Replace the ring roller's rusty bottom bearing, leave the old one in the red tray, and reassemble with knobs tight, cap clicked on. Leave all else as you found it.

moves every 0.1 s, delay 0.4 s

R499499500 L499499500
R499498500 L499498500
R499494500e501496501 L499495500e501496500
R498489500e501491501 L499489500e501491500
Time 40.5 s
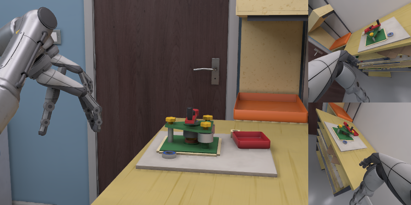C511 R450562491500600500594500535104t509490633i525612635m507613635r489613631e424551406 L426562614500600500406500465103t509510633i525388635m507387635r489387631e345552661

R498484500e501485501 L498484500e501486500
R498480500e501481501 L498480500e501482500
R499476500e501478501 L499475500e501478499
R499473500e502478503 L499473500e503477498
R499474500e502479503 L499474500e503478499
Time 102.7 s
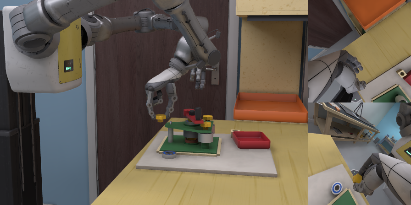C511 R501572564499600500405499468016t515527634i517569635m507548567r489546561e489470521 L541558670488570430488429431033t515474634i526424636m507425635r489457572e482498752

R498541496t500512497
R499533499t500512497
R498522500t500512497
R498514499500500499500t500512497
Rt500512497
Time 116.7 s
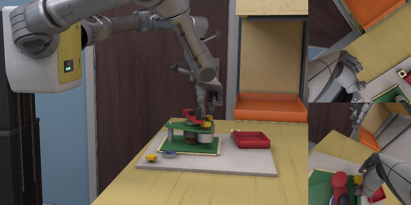C511 R543577607499600502569499572029t513519634i517582635m506547580r489544571e493467534 L541558670488570430488429431033t515474634i526424636m507425635r489457572e482498752

R497501495498528499500e504504518
Re503504509
hold
hold
Rt500500501
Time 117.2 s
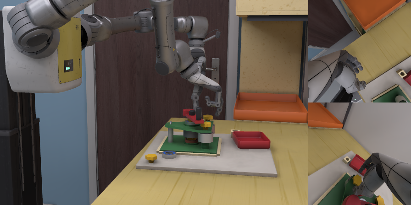C511 R544577606501600501600499499029t513519634i517582635m506547580r489544571e493458553 L541559670488570430488429431033t515474634i526424636m507425635r489457572e483498752

hold
hold
R499499500
hold
Rt500500499
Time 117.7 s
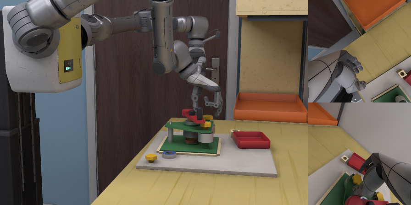C511 R544577606502600500600498495029t513519635i517582635m506547580r489544571e493458555 L541559670488570430488429431033t515474634i526424636m507425635r489457572e483498752

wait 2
R499502499500495500500t501504500i500498500e504510488
R500504498500491500500i500496500e506517477
Re505516479
Rt500503500i499497500
Rt500503500i499497500e502506495
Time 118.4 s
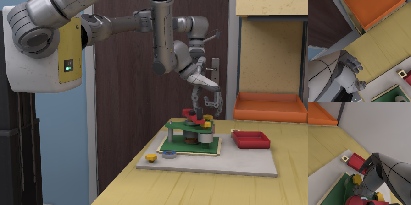C511 R544577607502600500600498497028t514520634i517582635m506547580r489544571e494460554 L541558670488570430488429431033t515474634i526424636m507425635r489457572e483498752

Rt501503500i500497500
Rt501503500i500496500
Rt501503500i500496500
Rt501503500
R499500499500497500500t500499500i500496500
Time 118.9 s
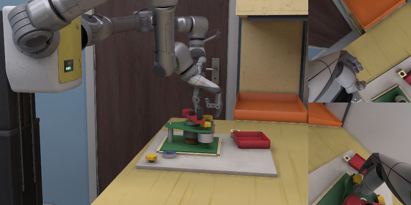C511 R544578606502600500600498503020t515526634i516577635m506547580r489544571e495464547 L541558670488570430488429431033t515474634i526424636m507425635r489457572e483498752

R499500500500481500500t500498500i500496500e501519467
R499499500500462500500i500496500
R499499497501449500500t500502500i500499500
R498499498501442500500t501508499i501495499m500500499r500500498
R498499499501439500500t501512498i501491498m501500497r500500497
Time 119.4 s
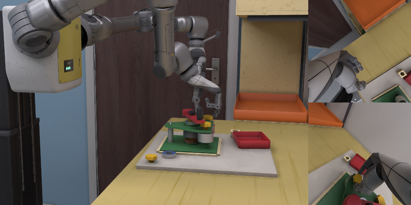C511 R544578607502600500599498513018t515526634i517573635m506547580r489544571e495466543 L541559670488570430488429431033t515474634i526424636m507425635r489457572e483498752

R498499499501438500500t501512497i501490497r500500497e504520492
R499499498501438501500t501513497i501489497m500500496r500500497
R499500498500438501500t501514497m500500497r500500497
R499499498501439501500t501513498m500500497r500500497
R498499499501438501500t501512498m500500497r500500497
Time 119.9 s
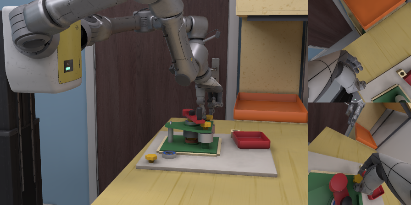C511 R544578607502600501552498585016t515527634i517571635m507547578r489544569e493473527 L541558670489570430488429430033t515474634i526424636m507425635r489457572e482498752

R499499499500438501500t501512497m500500497r500501497e519538550
R499499500499438500500t501512497m500500497r500501497e516541554
R499499499499438500500t501512497m500500497r500501497
R498499499499439501500t501511497m500501497
R498500500498439501500t500511497r500501498
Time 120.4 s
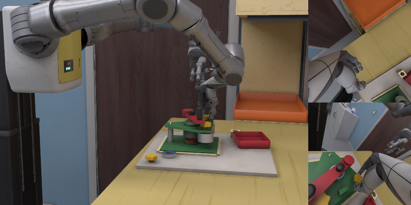C511 R543578606499600502438498579015t515528634i517572635m507547572r489544564e501488542 L541559670489570430488429430033t515474634i526424636m507425635r489457572e482498752

R498499500498439500500t501511498m500501499
R498499500499439500500t501511498m500501499r499501499
R498499499499438500500t501511498
R498499499498438500500t501511497e494479522
R498499500498438499500t501512497
